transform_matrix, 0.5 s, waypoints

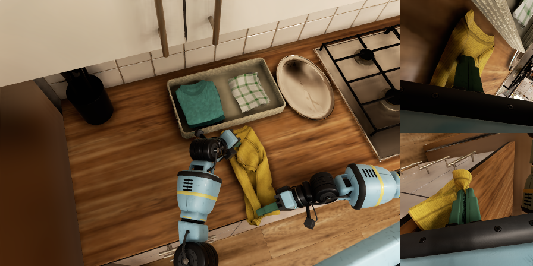R 480 59 941, 1 84 -54, 0 54 84, 2. L 732 52 930, 23 -65 -72, 25 -67 69, 0. Base. Camera 358 306 1944, 40 -13 -91, -29 -96 1
right matrix: -1.000 0.004 0.006 0.480 0.007 0.538 0.843 0.059 0.000 0.843 -0.538 0.941; gripper: 0.002
left matrix: 0.938 0.254 0.235 0.732 0.346 -0.674 -0.652 0.052 -0.008 0.693 -0.721 0.930; gripper: 0.000
base: 0.000 0.000 0.000

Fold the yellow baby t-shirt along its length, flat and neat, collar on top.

right matrix: -1.000 0.023 0.020 0.490 0.029 0.536 0.844 0.064 0.009 0.844 -0.536 0.943; gripper: 0.000
left matrix: 0.938 0.256 0.234 0.731 0.346 -0.676 -0.650 0.052 -0.008 0.691 -0.723 0.928; gripper: 0.005
base: -0.001 0.000 0.000
